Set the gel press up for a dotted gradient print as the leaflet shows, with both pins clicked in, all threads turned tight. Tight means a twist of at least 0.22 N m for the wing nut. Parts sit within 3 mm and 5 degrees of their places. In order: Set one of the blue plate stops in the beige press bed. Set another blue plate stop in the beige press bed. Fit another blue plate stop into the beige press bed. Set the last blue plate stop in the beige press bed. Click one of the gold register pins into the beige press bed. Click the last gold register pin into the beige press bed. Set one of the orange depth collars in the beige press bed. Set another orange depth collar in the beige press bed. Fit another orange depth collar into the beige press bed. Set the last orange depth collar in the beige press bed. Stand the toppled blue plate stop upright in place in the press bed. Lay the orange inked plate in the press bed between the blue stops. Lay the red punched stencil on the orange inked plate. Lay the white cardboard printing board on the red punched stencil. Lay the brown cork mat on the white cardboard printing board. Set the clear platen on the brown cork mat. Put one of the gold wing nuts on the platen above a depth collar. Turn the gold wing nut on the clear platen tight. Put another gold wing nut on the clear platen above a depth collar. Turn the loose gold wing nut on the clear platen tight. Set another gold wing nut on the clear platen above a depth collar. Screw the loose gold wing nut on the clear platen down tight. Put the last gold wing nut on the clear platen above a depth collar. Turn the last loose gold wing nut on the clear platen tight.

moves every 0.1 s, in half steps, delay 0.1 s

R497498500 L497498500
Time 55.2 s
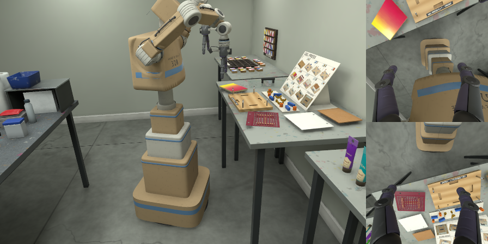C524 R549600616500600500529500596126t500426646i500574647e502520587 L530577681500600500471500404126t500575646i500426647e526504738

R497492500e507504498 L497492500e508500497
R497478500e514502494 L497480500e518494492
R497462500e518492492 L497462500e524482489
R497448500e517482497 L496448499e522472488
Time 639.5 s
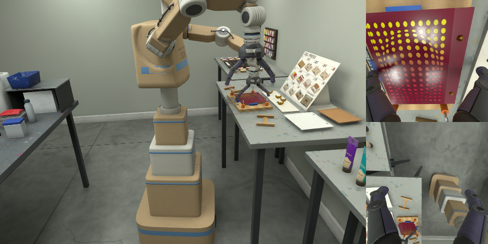C524 R555582498499600500400499499126t500413638i500587638e502506496 L600653651500600500600500507126t500601627i500398629e554557671

L496496504
hold
hold
Li500499499
hold
hold
Li500498499
hold
Li500499499
Li500501501
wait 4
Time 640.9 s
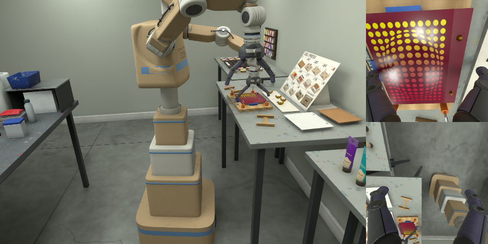C524 R555582498499600500400499499126t500413638i500587638e502506495 L600653651500600500600500507126t500601627i500397629e554557672

hold
R497508489500506500500t500491493i500509494 L494470503
R495520476500512500500 L494440503
R493524472500512500500 L495412506
R495520476499510499500i500503498 L491400513
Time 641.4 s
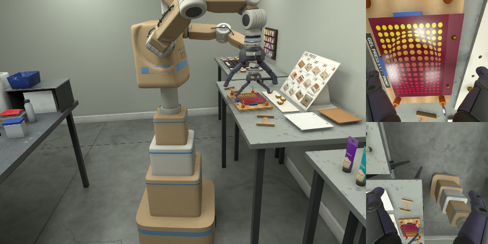C524 R555585495499600500400499504126t500405632i500594634e502507494 L600645651500600500600500507126t500601627i500397629e555552674

R495510487499506499500 L484402535
L477410558
L470420573
L468428579
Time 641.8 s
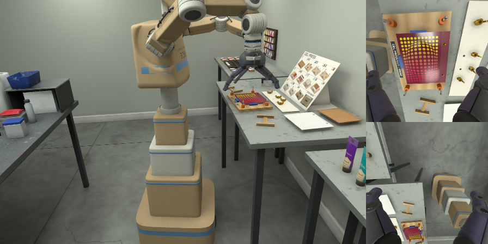C524 R555588492500600500400500508126t500404631i500596633e501510492 L597626659501600500600499507126t500601627i500397629e555537687

L466430583
L466432583
L468432585e464452568
L468432585e460448558
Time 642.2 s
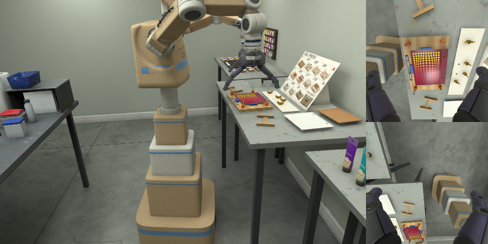C524 R555588492500600500400500507126t500404631i500596633e501510492 L591612675501600500600499507126t500601627i500397629e550527705

L466430583e457452555
L468432582e455456548
L469432580e454458541
L469432580e452460537
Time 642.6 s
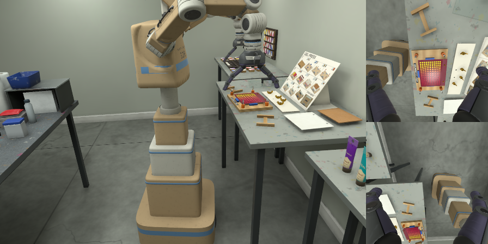C524 R555588492500600500400500507126t500404631i500596633e501510492 L585598692501600500600500508126t500601627i500397629e540517718

L468434579e452460529
L470438573e457464520
L477448560e467474513
L482462543e479482505
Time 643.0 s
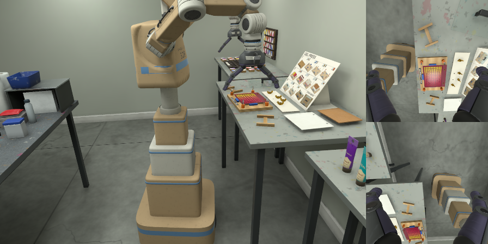C524 R555588492500600500400500507126t500404631i500596633e501510493 L579585708500600499600500507126t500601627i500397629e529509726

L490480523
L495490509
hold
hold
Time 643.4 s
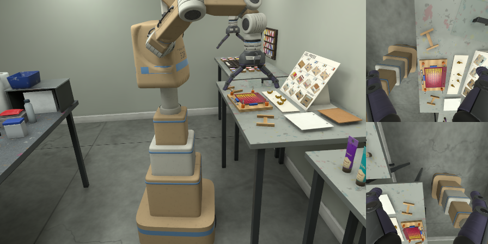C524 R555588492500600500400500507126t500404631i500596633e501510493 L578582712500600500600500507126t500601627i500397629e526506727

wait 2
L499498499
hold
L499498499
hold
